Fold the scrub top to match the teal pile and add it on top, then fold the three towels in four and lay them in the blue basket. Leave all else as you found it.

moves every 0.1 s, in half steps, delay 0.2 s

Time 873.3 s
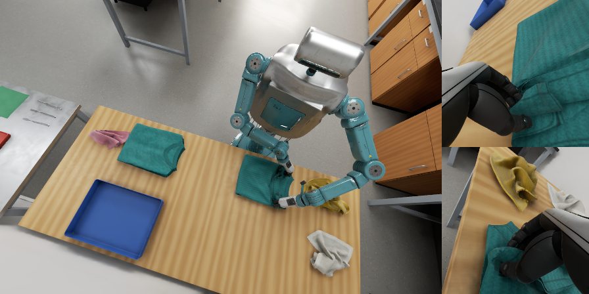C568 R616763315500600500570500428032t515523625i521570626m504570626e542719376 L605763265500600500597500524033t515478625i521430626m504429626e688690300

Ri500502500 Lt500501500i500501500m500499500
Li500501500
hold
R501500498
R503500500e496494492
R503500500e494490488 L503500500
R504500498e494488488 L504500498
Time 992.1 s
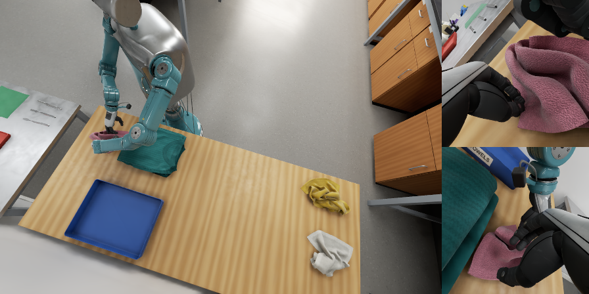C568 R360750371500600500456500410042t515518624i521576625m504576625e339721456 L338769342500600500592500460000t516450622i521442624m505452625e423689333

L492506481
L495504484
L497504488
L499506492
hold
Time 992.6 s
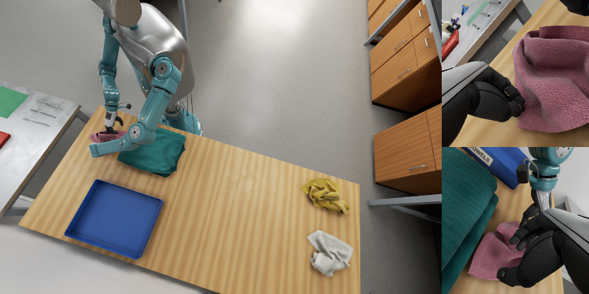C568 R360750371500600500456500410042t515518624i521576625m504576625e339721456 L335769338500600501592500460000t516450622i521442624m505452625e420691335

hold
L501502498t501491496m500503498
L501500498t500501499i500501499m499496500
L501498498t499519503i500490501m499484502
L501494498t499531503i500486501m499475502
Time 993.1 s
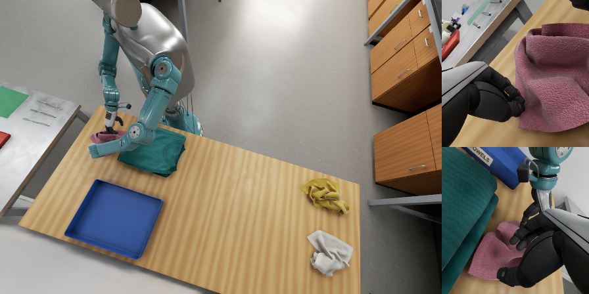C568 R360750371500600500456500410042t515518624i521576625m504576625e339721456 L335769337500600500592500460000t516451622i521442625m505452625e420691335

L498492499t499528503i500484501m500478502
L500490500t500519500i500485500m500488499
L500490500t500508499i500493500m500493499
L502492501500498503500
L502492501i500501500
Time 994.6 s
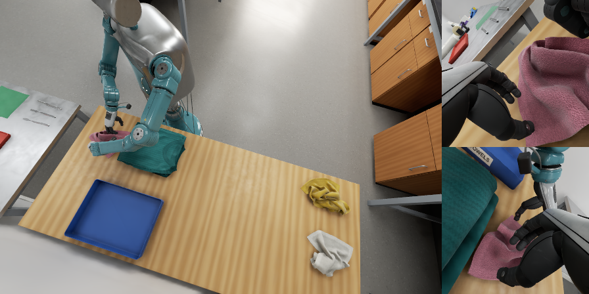C568 R360750371500600500456500410042t515518624i521576625m504576625e339721456 L337763338495600502593505464044t515483624i521423625m504424625e426688332

R500508497499504502500t500499500m500501500
R500516493497506500500 L501502498
R502524491497510500500 Le497496500
R501530488496512502500 L502504497
R503534490495514504500 L502506497
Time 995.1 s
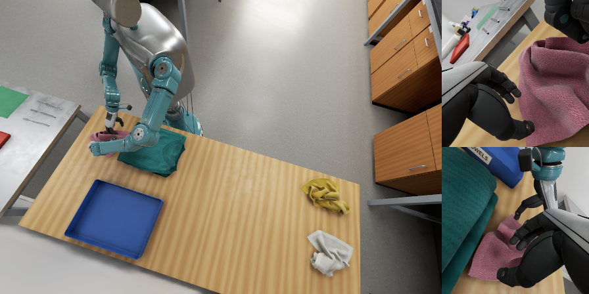C568 R360751370500600499454499411043t515518624i521576625m504576625e339721456 L337763338495600502593505464044t515483624i521423625m504424625e426688332

R503536492496514502500 L502508497
R502536494496512502500e505502496 L502508497
R501536496496508502500e495494494 L502512497
R498536496499506502500e495496496 L502514497
R500536497e496496495 L502516497
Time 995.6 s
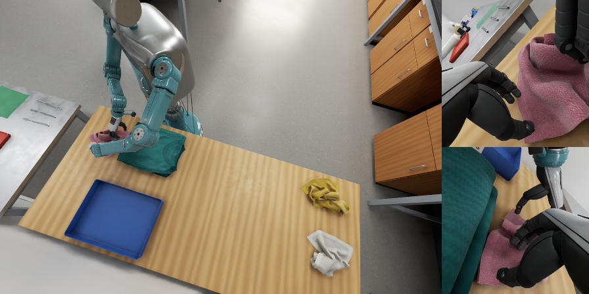C568 R360760367498600496443496418044t515517624i521576625m504576625e344723456 L338765337495600502593505464044t515483624i521423625m504424625e426689332

R501528498e494494495 L502516497
R500520500e492494497 L501512498
R500512500
hold
Rt501499500
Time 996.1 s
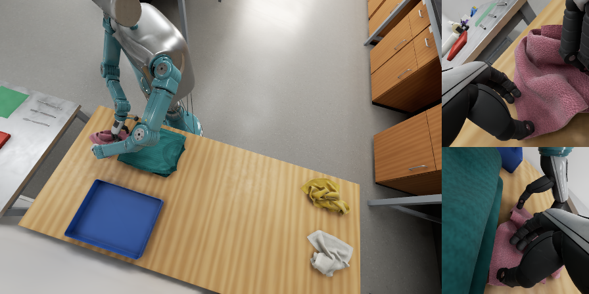C568 R360768367497600496441494419043t514518624i521576625m504576625e342721454 L338768337495600502593505464044t515483624i521423625m504424625e425691333

Rt502499501
R499506502500502500500
R500506500504502498500e496496495 L500506500499500494500
R500506500506500495500e493490490 L500506500498500493500t500501501
L500506500498500496500
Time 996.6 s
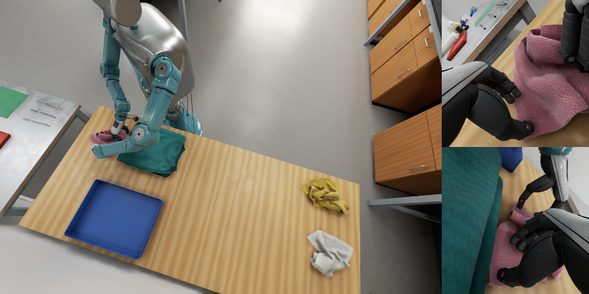C568 R360768367497600496441495420043t514518624i521576625m504576625e342721454 L338768337496600502593505464044t515482624i521423625m504424625e425691333

R500506500503500500500
Rt502498500i500501500
Lm501499500
R502504501t502503500i500498500m500498500 Lt500497500i500503500m500503500
Rt501505500i500495500m500496500 Lt500494500i500505500m500505500
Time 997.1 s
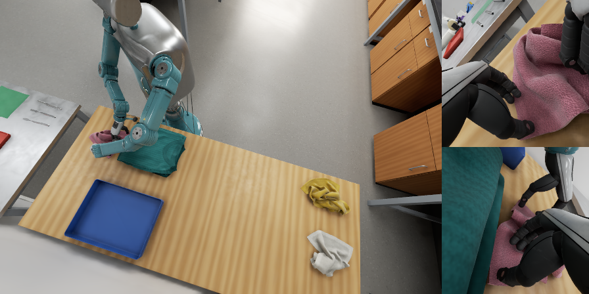C568 R360769366499600499441499420044t515517624i521576625m504576625e341719452 L338768337498600500593502464044t515483625i521424625m504424625e424690333

hold
Rt500505500i500495500m500496500 Lt500494499i500505500m500505500
Rt500505500i500495500m500496500 Lt500493499i500505500m500505500
Ri500495500m500496500 Li500505500m500505500
Rt500505500i500495500m500496500 Li500505500m500505500
Rt500505500i500495500m500496500 Lt500496500i500505500m500505500
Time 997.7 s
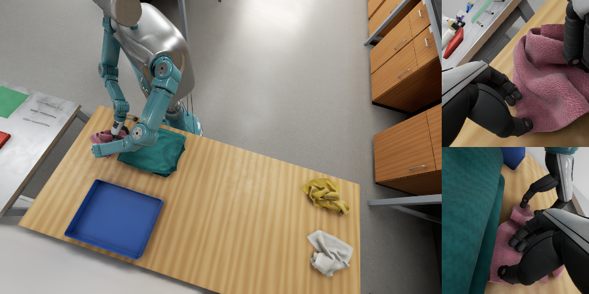C568 R360769366499600499441499420034t515522625i521570625m504572625e341720452 L338768337498600500593502464032t515477624i521430625m504430625e424690333

Rt500506500i500495500m500496501 Li500505500m500505500
Rt500506500i500495500m500496501 Lt500496500i500505500m500505500
Rt500506500i500495500m500495500 Lt500496500i500505500m500505500
Rt500506500i500495500m500494500 Lt500496500i500505500m500505500
Rt500506500i500494500m500494500 Lt500496500i500506500m500505500
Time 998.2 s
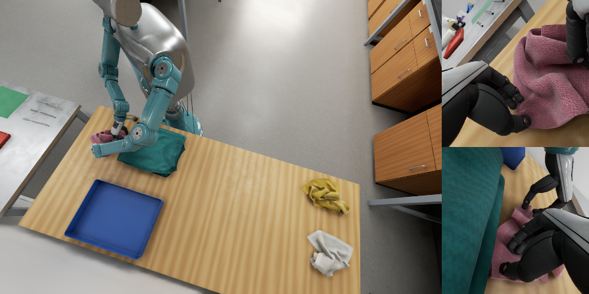C568 R360769366499600499441499420022t515527625i521563626m504566626e341720452 L338768337498600501593502464020t515472624i521436626m504438625e424690333

Rt500507500i500494500m500495500 Lt500495500i500506500m500505500
Rt500507500i500494500m500494500 Lt500495500i500506500m500506500
Rt501508499i500493499m500494499 Lt500494500i500507500m500506500
Rt501509499i500492499m500494500 Lt500493500i500508499m500506500
Rt501504499i500492499m500494500 L503506500t500492499i500509498m500506499
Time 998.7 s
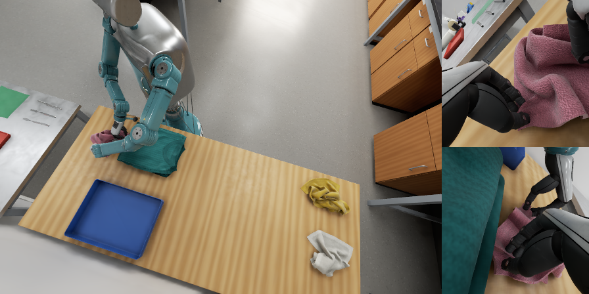C568 R360768366499600499441499420009t514533625i521557626m504558626e341720452 L338768337498600501593502464010t515469625i521443626m504445626e424690333

Ri500497499m500494500 L503506500500502497500t500494499i500506498m500502499
Rm500493499 L503508500t501487497i499510497m501505498
Rt501509498i499495498m500497498 Lt501481494i498513495m501506497
Rt502516496i499491497m500496497 Lt502478492i498515494m501508496
Rt502521493i499487495m501494496 Li498515494
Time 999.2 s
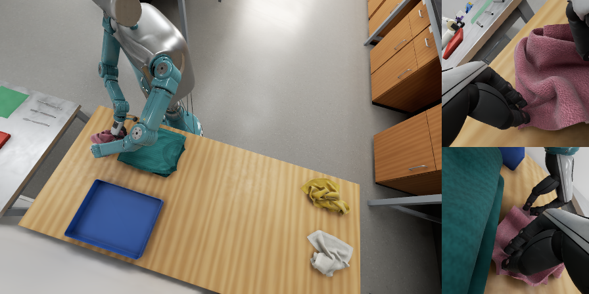C568 R360768366499600499441499420005t514533626i522553626m504553627e341719452 L338768337499600501593501463005t515468626i522447626m504448626e423690333

Rt503523492i499486494
Ri498486495
Lt501479493
Ri497487495
hold
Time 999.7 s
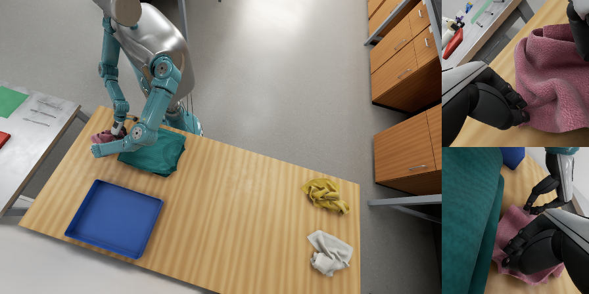C568 R360768366499600499441499420002t514535626i522551626m505553626e341720452 L338768337499600500593501463002t516466625i521449626m504450626e423690333

hold
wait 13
R495494504 L500494500500498500500
R491478506501498498500 L499478502
R485458506501496498500 L493458502498496499500
R483444510500494500500 L491444506500496497500
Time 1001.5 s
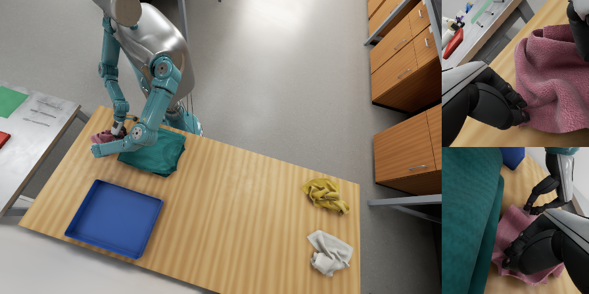C568 R360768367499600499441499420001t514535626i521550625m505553626e341720452 L338768337499600501593501464002t515466625i521449626m505450626e424689333

R480438513500494500500 L492438507500494497500e502452484
R479438515500492500500e464478505 L498440506501490498500e506450485
R478442519503488500500 L500440507500486500500
R476444522502486501500 L501444508500482500500
R475446527500486500500 L503446510500480500500
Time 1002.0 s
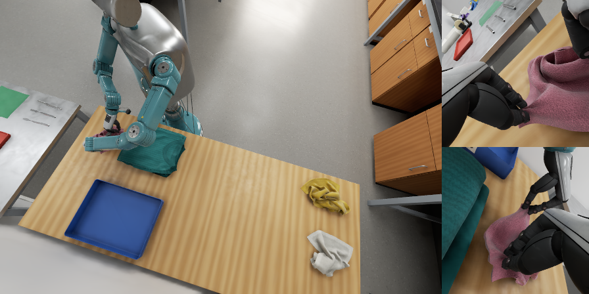C568 R355753370500600499445499417001t514535626i521550625m505553626e333716454 L336753338500600500595500469002t515466625i521449626m505450626e425679329

R474446528500486500500m500494497 L503446510500480500500
R475448531500486500500 L503448512501480498500
R475450531501486498500 L503450512501480498500
R475452534503484500500 L505450514500480500500
R475450534502484501500 L504450515500480500500e511466496
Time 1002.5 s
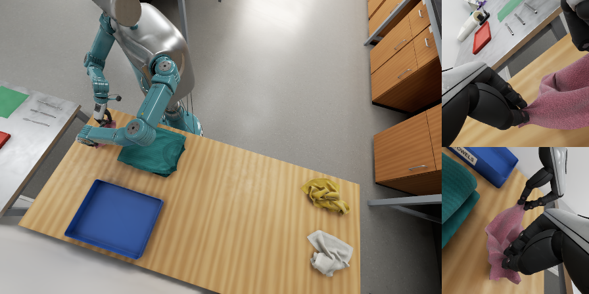C568 R349738377500600499457499410001t514535626i521550625m505552625e323711460 L337738341500600500599500486002t514466625i521449626m505450626e428668326

R475450534500486500500e463472527 L504450518500480500500e504466498
R473450533500486500500 L504450518501480498500
R476448532501486498500 L504448518501480498500
R477446531501486498500 L507446518500480500500
R477444528500486500500 L508444519500480500500
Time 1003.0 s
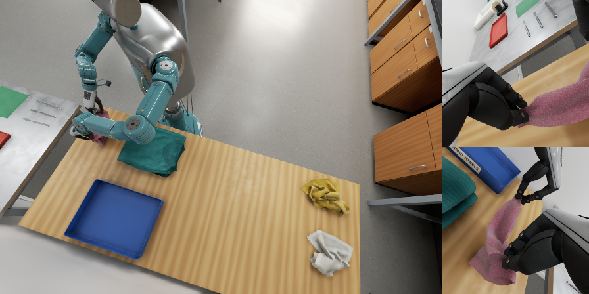C568 R342725386500600499470499405000t515535626i521550625m505551625e313704467 L338725345500600500600500505002t514466625i521449626m505450625e430660325

R478444526502486501500 L509444522500478500500
R479444525502486501500 L511444523500476500500
R479444525500488500500 L513444522501476498500e495460506
R481444523501488498500 L518442523501476498500
R482444524501488498500 L521444525500476500500
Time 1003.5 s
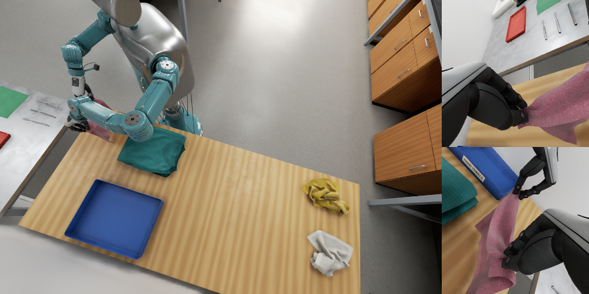C568 R336710394500600500483500402000t515535626i521550625m505551625e307696473 L341710350500600500597500526002t513466625i521449626m505450625e431653326

R482444524500488500500 L523444527500476500500
R482444521500488500500 L525446526501478498500
R483446520500490500500 L527446527500478497500
R484448518502490501500 L527448527498478499500
R486448519502488501500 L527448527500478500500
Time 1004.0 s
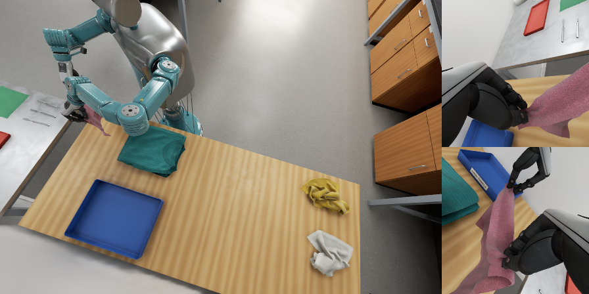C568 R331694400500600500494500400000t515535626i521550625m505550625e302688476 L346694357500600501589500547001t512466625i521450626m505450626e430643328

R487448518500488500500 L529448529500478500500
R487448518501490498500 L530448527501478498500e498454519
R485450516501490498500e489460512 L530450527501480498500
R489460512500492500500e488460516 L523460522498484499500
R493472510500494500500e492470514 L518472516498488499500
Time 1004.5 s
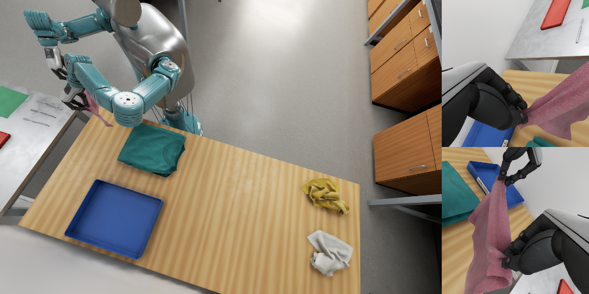C568 R327680405500600500504500400000t515535626i521550625m505550625e299679477 L354680364500600500577500564001t512466625i521450626m505450626e429632332

L510486507
R499496502
hold
hold
hold
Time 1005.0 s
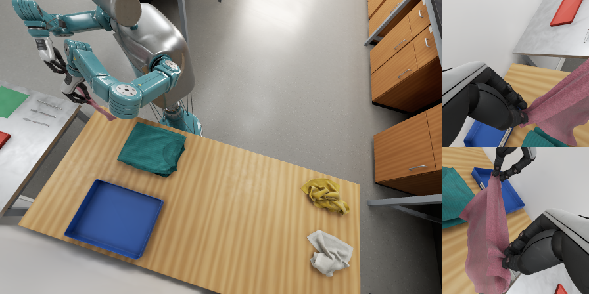C568 R326673407501600500509500400000t515535626i521550625m505550625e298673479 L358673368500600500571500571002t512466625i521450626m505450626e429626335

hold
hold
hold
hold
hold
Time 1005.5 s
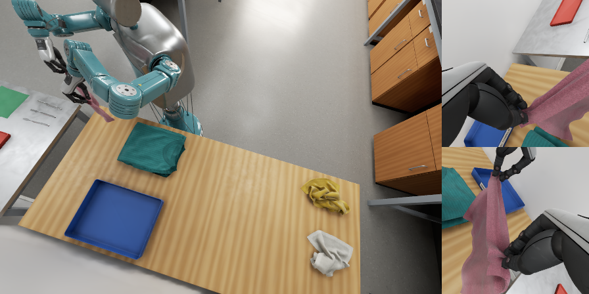C568 R325673407501600500509500400000t515535626i521550625m505550625e298673479 L358673368500600500571500571002t512466625i521450626m505450626e429626335

hold
hold
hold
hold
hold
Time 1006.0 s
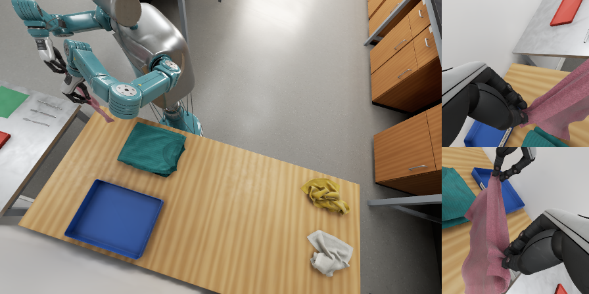C568 R325673407501600500509500400000t515535626i521550625m505550625e298673479 L358673368500600500571500571002t512466625i521450626m505450626e429626335

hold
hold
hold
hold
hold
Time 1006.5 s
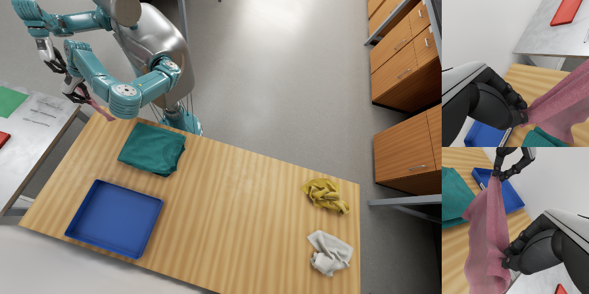C568 R325673407501600500509500400000t515535626i521550625m505550625e298673479 L358673368500600500571500571002t512466625i521450626m505450626e429626335

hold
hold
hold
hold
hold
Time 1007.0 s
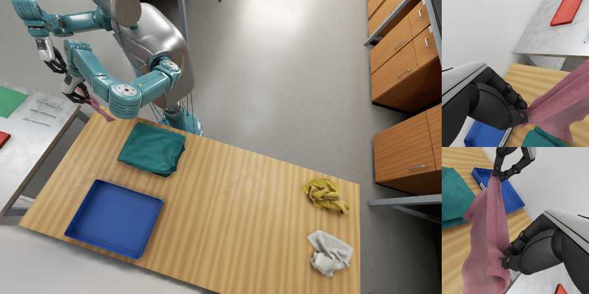C568 R325673407501600500509500400000t515535626i521550625m505550625e298673479 L358673368500600500571500571002t512466625i521450626m505450626e429626335

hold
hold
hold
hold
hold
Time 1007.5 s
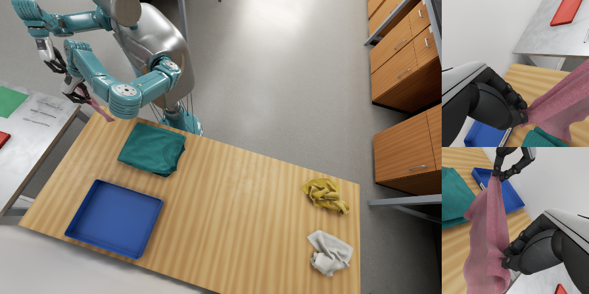C568 R325673407501600500509500400000t515535626i521550625m505550625e298673479 L358673368500600500571500571002t512466625i521450626m505450626e429626335

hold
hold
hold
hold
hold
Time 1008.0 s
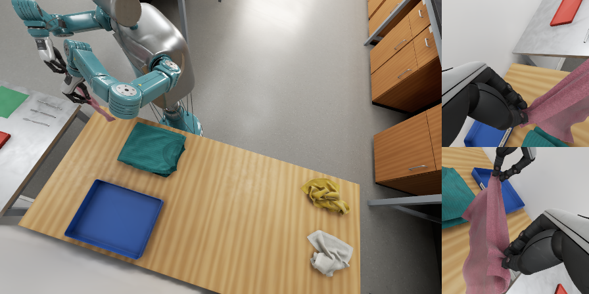C568 R325673407501600500509500400000t515535626i521550625m505550625e298673479 L358673368500600500571500571002t512466625i521450626m505450626e429626335

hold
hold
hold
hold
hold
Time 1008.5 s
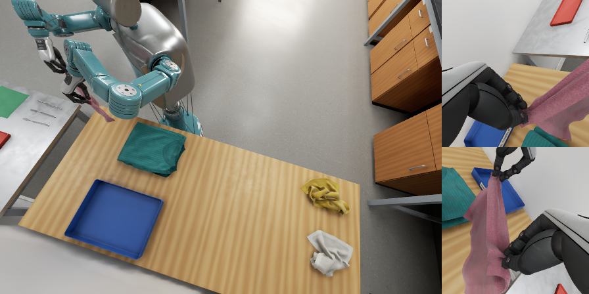C568 R325673407501600500509500400000t515535626i521550625m505550625e298673479 L358673368500600500571500571002t512466625i521450626m505450626e429626335

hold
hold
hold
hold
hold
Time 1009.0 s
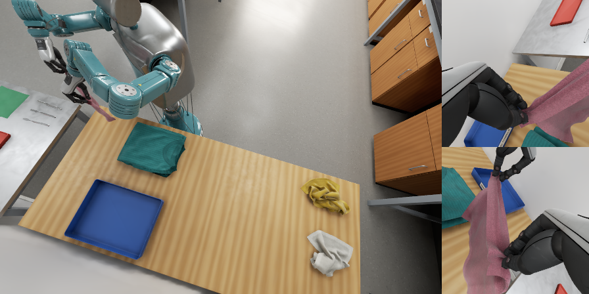C568 R325673407501600500509500400000t515535626i521550625m505550625e298673479 L358673368500600500571500571002t512466625i521450626m505450626e429626335

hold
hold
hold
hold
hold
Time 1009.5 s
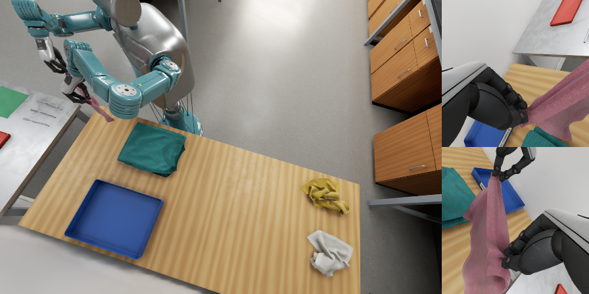C568 R325673407501600500509500400000t515535626i521550625m505550625e298673479 L358673368500600500571500571002t512466625i521450626m505450626e429626335

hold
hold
B499501501
B497505504
R500502500 B494512509
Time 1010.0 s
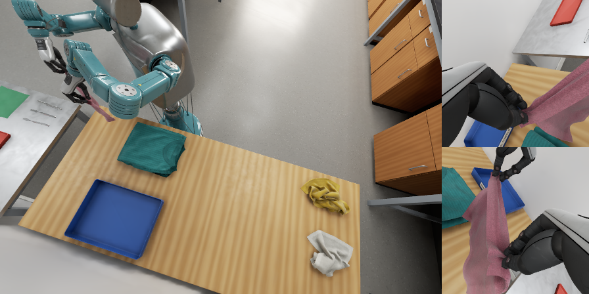C568 R326673407501600500509500400000t515535626i521550625m505550625e298673479 L358673368500600500571500571002t512466625i521450626m505450626e429626335

B490520514
B485527519
B481533524
B478538529
B476543532
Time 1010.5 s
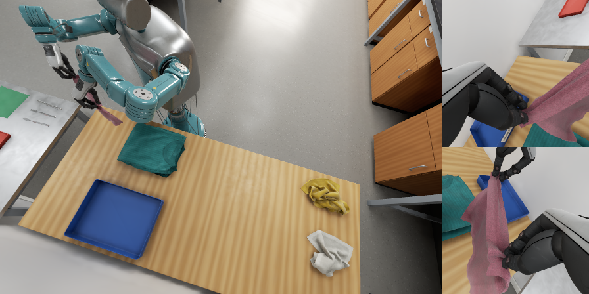C568 R339673398501600500514500401000t515535626i521550625m505550625e305673470 L373673361500600500567500574002t512466625i521450626m505449626e443626332

B473548535
B471552539
B468555541
B467557542
B466558544
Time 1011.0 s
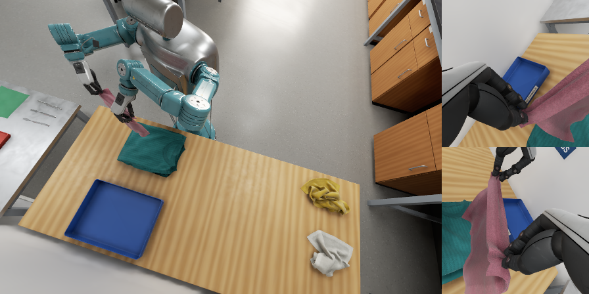C568 R376673378501600500528500404000t515536626i521550625m505550625e332673446 L415673346500600500556500583002t512466625i521450626m505449626e486626327

B466558544
B466558544
B466558543
B468556542
B470553540
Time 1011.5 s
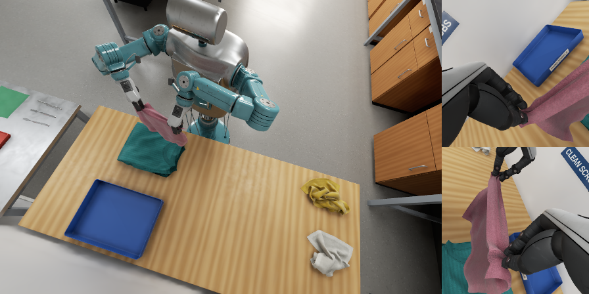C568 R426673360501600500544500410000t515536626i521550625m505549624e370673420 L470673335500600500541500591001t512466625i521450626m505449626e543626328

B472549537
B474545534
B477541530
B480536526
B484529522
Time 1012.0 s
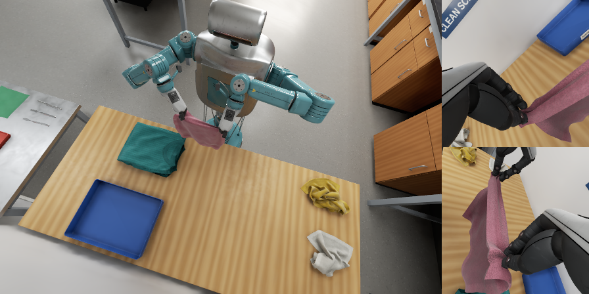C568 R471673352500600500556500417000t515536626i521550625m505549624e408673402 L518673334500600500527500596001t512466625i521450625m505449626e592627338

B487523517
B491516512
B495509507
hold
hold
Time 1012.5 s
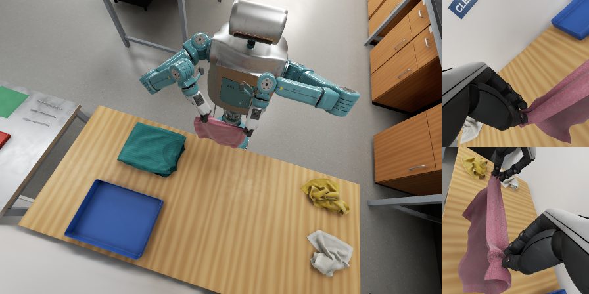C568 R492673351500600500562500422000t515536625i521550625m505549624e429673396 L541673336500600500521500598001t511466625i521450625m505449626e617627346

hold
hold
hold
R500500500 L500500500
hold
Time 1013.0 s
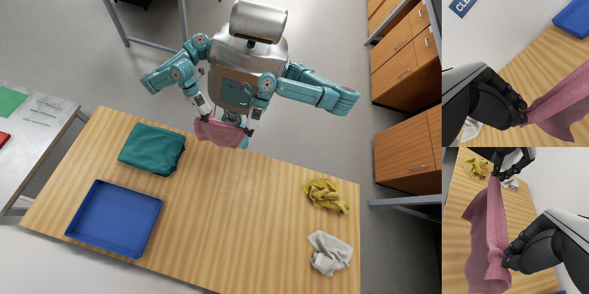C568 R492673351501600500562500422000t515536625i521550625m505549624e429673395 L541673336500600500521500598001t511466625i521450625m505449626e618626347

hold
hold
hold
hold
hold
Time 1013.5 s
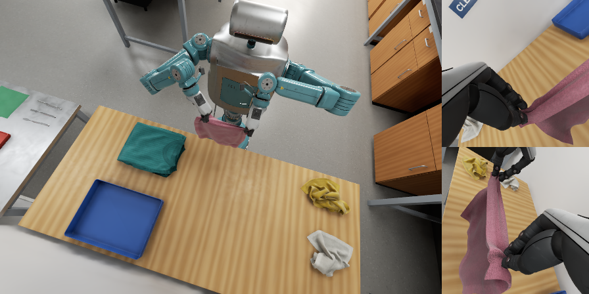C568 R492673351500600500562500422000t515536625i521550625m505549624e430672395 L541673336500600500521500598001t511466625i521450625m505449626e618626347

hold
hold
R502514501 L503512500
R502526504 L503524502
R502538504 L505538504
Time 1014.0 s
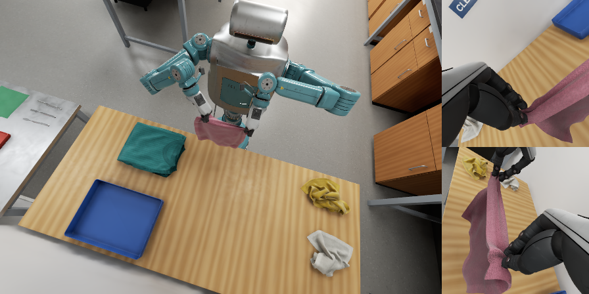C568 R492673351501600500562500422000t515536625i521550625m505549624e430672395 L541673336500600500521500598001t511466625i521450625m505449626e618626347

R502548504 L505548504
R504556505 L505554504
R502556504 L505554504
R502554501 L505554504
R502556501 L504554501500500500500
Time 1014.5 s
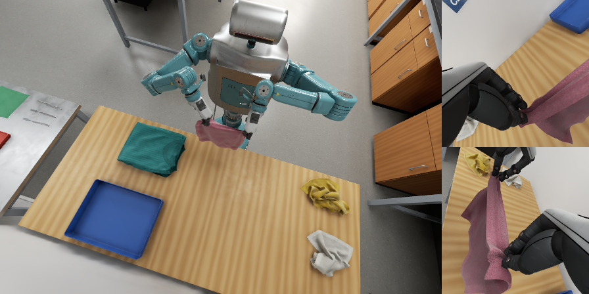C568 R493685352500600500562500422000t515536625i521550625m505549624e428679399 L542685337500600500521500598001t511466625i521450625m505449626e618631344

R502556501 L503554500e494522491
R502556501 L503556500e494522491
R500556500 L501556498500500500500e493526490
R497556498 L501554496
R496552489 L498552489
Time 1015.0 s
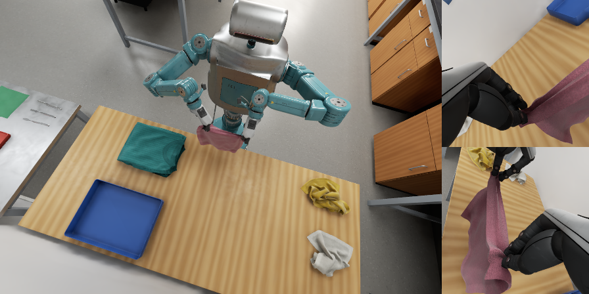C568 R494699352500600500562500422000t515536625i521550625m505549624e427687404 L542699338500600500520500598001t511466625i521450625m505449626e617637341

R493548480 L495550479
R490546473 L494546471
R491544468 L492544467
R491542466 L492542464
R489540464 L490538463
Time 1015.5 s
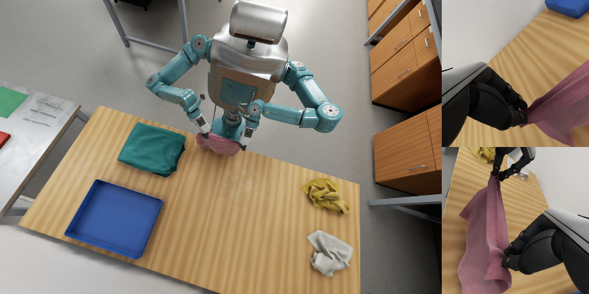C568 R492711347501600500562500422000t515536625i521550625m505549624e427694408 L541711333500600500520500598001t511466625i521450625m505449626e615645339

R489536462499500502500 L490536460e491518496
R487534460 L491534458e492512497
R487532458 L489532457
R487530458 L489530457
R487530458 L489530454
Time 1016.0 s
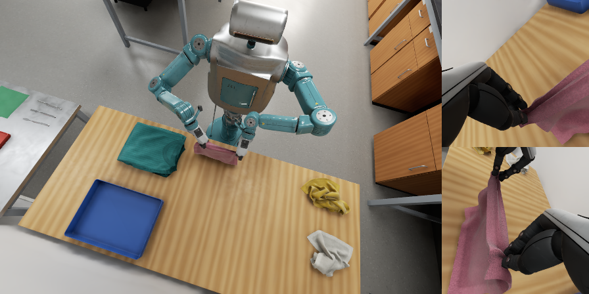C568 R489720337500600500562500422000t515536625i521550625m505549624e430697407 L538721323500600500520500598001t511466625i521450625m505449626e613651337

R486530455 L487528453
R486530455 L489528454
R488528456 L491528456
R487530458 L491530456
R487530458 L491530456
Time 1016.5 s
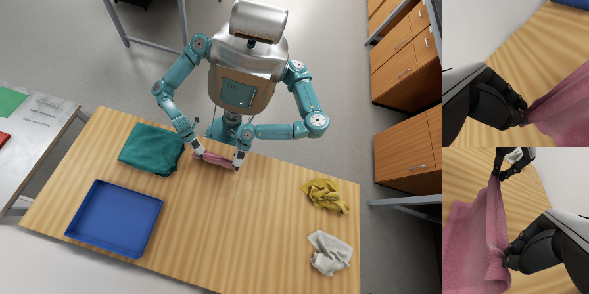C568 R486728325500600501562500422000t515536625i521550625m505549624e434698403 L534728311500600500520500598001t511466625i521450625m505449626e610656336

R487530458 L491530456e480514497
R487530458 L489530454
R487532458 L489530454
R487530458 L491530456
R488530456 L491530456
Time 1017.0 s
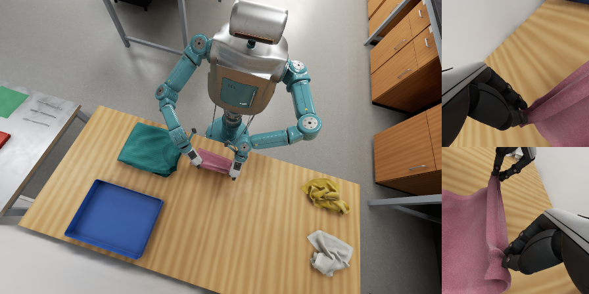C568 R482735314501600501562500422000t515536625i521550625m505549624e440699397 L531735299500600500520500598001t511466625i521450625m505449626e604660336

R488530456 L491530456
R488530456 L491530456
R487528458 L491528456
R488524466 L492524464
R492518477 L495518474e480510503
